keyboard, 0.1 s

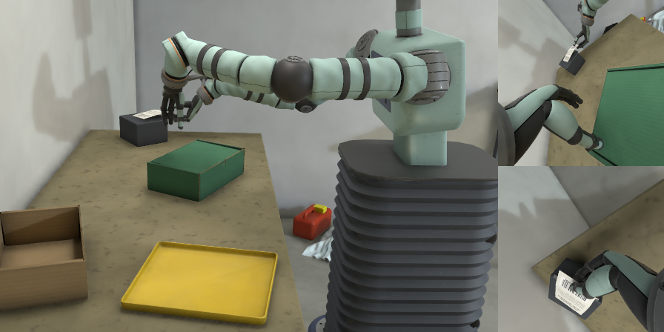R -247 453 1769, -98 0 -17, 0 100 0, 0, tips 13 34 104, 18 44 104, 3 42 105. L -173 374 1350, 6 99 -11, 46 -12 -88, 68, tips 13 1 105, 17 -79 105, 4 -79 106. Base. Camera 537, 1 34 94, 100 -4 0

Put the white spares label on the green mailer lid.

R> d6 r9
